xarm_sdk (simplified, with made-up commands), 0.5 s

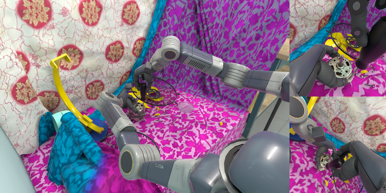R 628 -25 189, 0 1 -100, 98 22 0, 22, tips 15 27 124, 23 64 125, 6 64 125, -10 41 57, -21 41 51. L 675 -16 60, -28 -59 -76, -90 43 0, 68, tips 15 -6 125, 24 -89 125, 7 -89 126, -11 -43 56, -22 -42 51. Camera 73 441 675, 61 -52 -59, -66 -75 -2
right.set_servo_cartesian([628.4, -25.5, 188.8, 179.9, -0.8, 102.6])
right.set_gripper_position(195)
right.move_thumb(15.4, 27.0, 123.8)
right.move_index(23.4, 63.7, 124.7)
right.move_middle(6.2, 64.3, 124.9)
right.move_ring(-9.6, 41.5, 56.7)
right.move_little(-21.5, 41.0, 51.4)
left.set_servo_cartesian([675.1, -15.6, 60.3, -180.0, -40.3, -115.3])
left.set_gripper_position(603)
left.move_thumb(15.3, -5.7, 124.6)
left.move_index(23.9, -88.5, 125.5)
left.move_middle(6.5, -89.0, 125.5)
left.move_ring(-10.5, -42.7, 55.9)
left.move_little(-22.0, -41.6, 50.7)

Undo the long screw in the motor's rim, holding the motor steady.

right.set_servo_cartesian([622.7, -25.9, 187.9, 178.6, 2.7, 162.5])
right.set_gripper_position(54)
right.move_thumb(16.4, 48.0, 116.8)
right.move_index(22.4, 53.7, 121.7)
right.move_middle(6.2, 54.3, 120.9)
right.move_ring(-10.5, 42.2, 56.2)
right.move_little(-21.3, 41.6, 51.1)
left.set_servo_cartesian([675.1, -15.6, 60.5, -180.1, -40.3, -115.1])
left.set_gripper_position(472)
left.move_thumb(18.9, -48.6, 115.6)
left.move_index(22.6, -68.3, 124.4)
left.move_middle(6.1, -66.0, 120.5)
left.move_ring(-10.8, -42.9, 55.8)
left.move_little(-21.2, -40.8, 51.4)
